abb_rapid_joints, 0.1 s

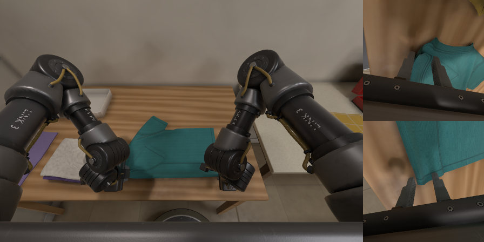R joints 90 -5 -140 140 -72 -48 -35, 331 -158 31, 32 0 -95, 95 0 32, 34. L joints 88 13 -142 144 -69 -57 129, 329 234 30, 32 0 -95, 95 0 32, 34. Torso joints 729. Base. Head 0 52. Camera 125 1 648, 61 0 -79, 0 -100 0
T_ROB_R: MoveAbsJ [89.9,-4.5,-139.8,139.8,-71.6,-48.4,-35.4], vmax, fine, tool0;
T_ROB_R: g_MoveTo 33.7;
T_ROB_L: MoveAbsJ [88.4,13.3,-142.4,143.5,-68.5,-56.7,128.5], vmax, fine, tool0;
T_ROB_L: g_MoveTo 34.3;
Set_torso [729.1];
Set_base [0.0,0.0,0.0];
Set_head [0.0,52.1];

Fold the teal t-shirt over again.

T_ROB_R: MoveAbsJ [92.1,-0.3,-136.1,140.4,-68.7,-43.5,-42.2], vmax, fine, tool0;
T_ROB_L: MoveAbsJ [94.4,13.7,-145.5,143.7,-56.5,-51.7,119.3], vmax, fine, tool0;
Set_torso [729.9];
Set_head [-0.1,52.1];
